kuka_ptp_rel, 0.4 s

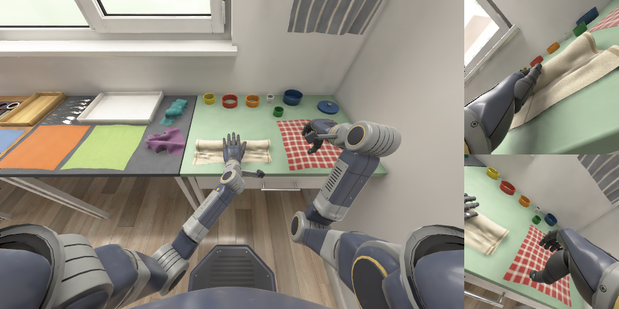R joints 11 29 8 121 11 -103 -12, 482 -274 963, 21 0 -98, 98 0 21, 60, tips 15 9 124, 21 84 126, 4 84 125, -13 85 122, -28 87 109. L joints -40 13 2 84 -50 -48 56, 551 -17 783, 50 0 -87, -87 -1 -50, 28, tips 55 -104 74, 27 -141 100, 4 -153 102, -18 -145 98, -40 -122 86. Torso joints 526. Base. Head 0 53. Camera 107 -1 1379, 61 0 -80, 0 -100 0

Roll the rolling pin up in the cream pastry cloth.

R: GRIP(59.4)
L: PTP_REL {A1 0.07, A2 -0.14, A3 0.02, A4 -0.15, A5 -0.14, A6 0.25, A7 0.23}
L: GRIP(29.4)
